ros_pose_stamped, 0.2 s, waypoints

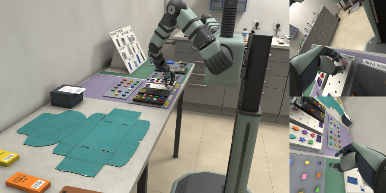R 475 -252 108, 0 0 -100, 58 82 0, 15, tips 13 20 105, 13 59 106, 5 37 62, -9 34 56. L 328 -30 46, -1 0 -100, 50 86 0, 22, tips 12 -23 105, 20 -57 106, 5 -57 105, -8 -34 54. Base. Camera 48 1477 557, 25 -90 -36, -96 -28 4
right_pose: {position: {x: 0.4747, y: -0.2519, z: 0.1084}, orientation: {x: -0.304, y: -0.953, z: -0.002, w: 0.002}}
right_gripper: {position: 0.0148}
right_thumb: {thumb_x: 0.0125, thumb_y: 0.0205, thumb_z: 0.1045}
right_index: {index_x: 0.0130, index_y: 0.0590, index_z: 0.1058}
right_middle: {middle_x: 0.0054, middle_y: 0.0367, middle_z: 0.0623}
right_ring: {ring_x: -0.0086, ring_y: 0.0335, ring_z: 0.0555}
left_pose: {position: {x: 0.3283, y: -0.0305, z: 0.0461}, orientation: {x: -0.261, y: -0.965, z: 0.000, w: 0.004}}
left_gripper: {position: 0.0217}
left_thumb: {thumb_x: 0.0125, thumb_y: -0.0230, thumb_z: 0.1046}
left_index: {index_x: 0.0199, index_y: -0.0575, index_z: 0.1057}
left_middle: {middle_x: 0.0050, middle_y: -0.0570, middle_z: 0.1051}
left_ring: {ring_x: -0.0082, ring_y: -0.0337, ring_z: 0.0538}
base: {forward: 0.0000, left: 0.0000, turn_left: 0.000}

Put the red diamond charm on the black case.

right_pose: {position: {x: 0.4746, y: -0.2519, z: 0.1084}, orientation: {x: -0.304, y: -0.953, z: -0.001, w: 0.002}}
right_gripper: {position: 0.0145}
right_thumb: {thumb_x: 0.0124, thumb_y: 0.0205, thumb_z: 0.1045}
right_index: {index_x: 0.0129, index_y: 0.0592, index_z: 0.1057}
right_middle: {middle_x: 0.0054, middle_y: 0.0367, middle_z: 0.0624}
right_ring: {ring_x: -0.0086, ring_y: 0.0335, ring_z: 0.0556}
left_pose: {position: {x: 0.3282, y: -0.0304, z: 0.0497}, orientation: {x: -0.261, y: -0.965, z: 0.000, w: 0.004}}
left_gripper: {position: 0.0212}
left_thumb: {thumb_x: 0.0121, thumb_y: -0.0228, thumb_z: 0.1046}
left_index: {index_x: 0.0199, index_y: -0.0560, index_z: 0.1051}
left_middle: {middle_x: 0.0050, middle_y: -0.0562, middle_z: 0.1055}
left_ring: {ring_x: -0.0082, ring_y: -0.0338, ring_z: 0.0552}
base: {forward: 0.0002, left: 0.0000, turn_left: 0.000}
